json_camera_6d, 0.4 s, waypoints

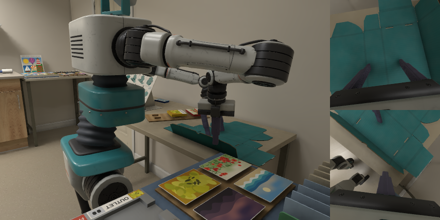R 197 120 885, 7 92 39, 95 6 -30, 0. L 258 109 1165, 21 98 -1, -75 15 -65, 107. Base. Camera 415, 2 -97 -26
{"right": {"position": [0.197, 0.120, 0.885], "rotation": [0.301, -0.390, 0.870, 0.951, 0.060, -0.302], "gripper": 0.000}, "left": {"position": [0.258, 0.109, 1.165], "rotation": [0.629, -0.143, -0.764, -0.748, 0.154, -0.645], "gripper": 0.107}, "base": [0.000, 0.000, 0.000]}

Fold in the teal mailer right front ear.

{"right": {"position": [0.235, 0.139, 0.849], "rotation": [0.566, -0.392, 0.725, 0.817, 0.146, -0.558], "gripper": 0.000}, "left": {"position": [0.256, 0.120, 1.166], "rotation": [0.629, -0.140, -0.765, -0.750, 0.151, -0.644], "gripper": 0.108}, "base": [-0.001, 0.000, 0.000]}
